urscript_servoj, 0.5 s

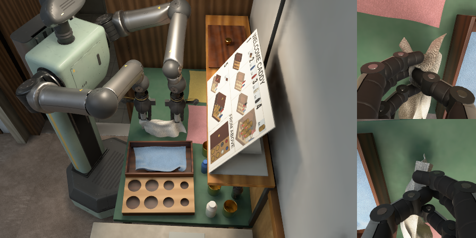R joints 111 5 -104 119 -68 13 88, 357 37 935, -1 1 -100, -44 90 1, 0, tips 0 11 138, 23 5 142, 0 20 149, -23 -5 142. L joints 112 23 -115 107 -69 15 -72, 497 102 932, -1 1 -100, 45 -89 -1, 0, tips 0 3 142, 23 0 143, 0 -15 147, -23 2 144. Torso joints 703. Base. Camera 908 -696 2065, -28 55 -78, 89 45 0
servoj([1.9407, 0.0847, -1.8193, 2.0746, -1.1912, 0.2245, 1.5362]) # right
rq_move(255) # right
set_thumb([0.000, 0.011, 0.138]) # right
set_index([0.023, 0.005, 0.142]) # right
set_middle([0.000, 0.020, 0.149]) # right
set_ring([-0.023, -0.005, 0.142]) # right
servoj([1.9610, 0.4083, -2.0083, 1.8663, -1.2118, 0.2635, -1.2513]) # left
rq_move(255) # left
set_thumb([0.000, 0.003, 0.142]) # left
set_index([0.023, 0.000, 0.143]) # left
set_middle([0.000, -0.015, 0.147]) # left
set_ring([-0.023, 0.002, 0.144]) # left
set_torso([0.703])
set_base([0.000, 0.000, 0.0000])

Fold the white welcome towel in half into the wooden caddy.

servoj([1.9260, 0.1438, -1.8505, 2.0912, -1.1787, 0.1984, 1.4787]) # right
set_thumb([0.000, 0.020, 0.130]) # right
set_middle([0.000, -0.002, 0.140]) # right
set_ring([-0.023, -0.006, 0.141]) # right
servoj([1.9326, 0.3507, -2.0064, 1.8040, -1.2033, 0.2613, -1.2508]) # left
rq_move(254) # left
set_thumb([0.000, -0.006, 0.137]) # left
set_index([0.023, 0.001, 0.143]) # left
set_middle([0.000, -0.004, 0.143]) # left
set_ring([-0.023, 0.003, 0.143]) # left
set_base([0.000, 0.000, 0.0002])
